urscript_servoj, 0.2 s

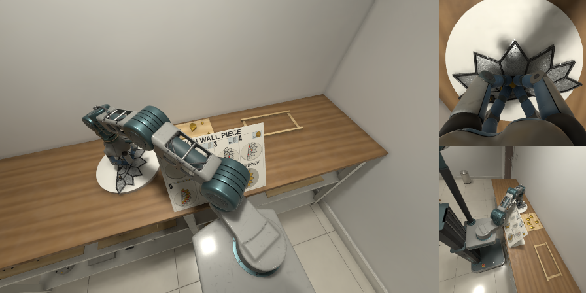R joints -20 -24 58 57 -1 65 -77, 583 422 47, 0 1 -100, -53 85 0, 11, tips 0 -15 157, 15 0 157, 0 15 157, -15 0 157. Torso joints 577. Base. Camera 11 141 742, 59 -19 -79, -30 -95 0
servoj([-0.3525, -0.4262, 1.0102, 0.9974, -0.0091, 1.1287, -1.3434])
rq_move(237)
set_thumb([0.000, -0.015, 0.157])
set_index([0.015, 0.000, 0.157])
set_middle([0.000, 0.015, 0.157])
set_ring([-0.015, 0.000, 0.157])
set_torso([0.577])
set_base([0.000, 0.000, 0.0000])

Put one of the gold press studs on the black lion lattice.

rq_move(255)
set_thumb([0.000, -0.014, 0.157])
set_index([0.014, 0.000, 0.156])
set_middle([0.000, 0.013, 0.156])
set_ring([-0.014, 0.000, 0.157])
